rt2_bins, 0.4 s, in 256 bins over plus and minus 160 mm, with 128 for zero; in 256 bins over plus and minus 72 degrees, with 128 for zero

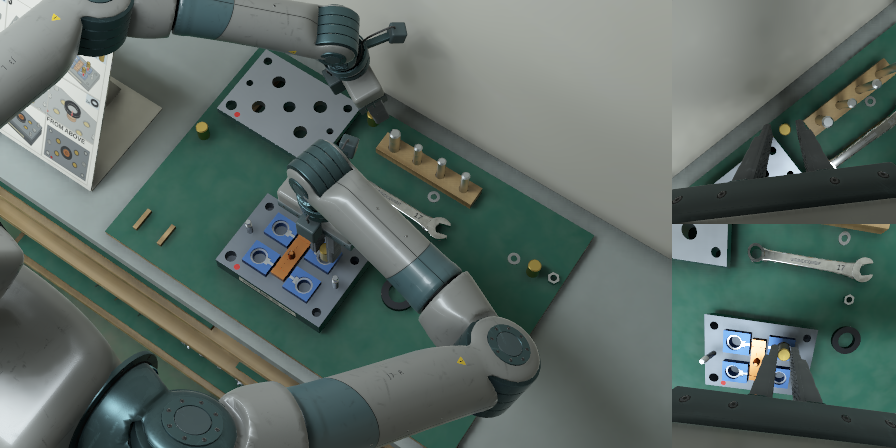R 495 -110 83, 0 0 -100, -1 -100 0, 19. L 753 -27 73, 23 -12 -97, -51 -86 -1, 39. Base. Camera -10 -527 1658, 32 25 -92, 57 -82 -3

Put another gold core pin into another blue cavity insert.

0 127 128 117 128 128 128 234 127 127 110 128 128 128 178 128 128 128
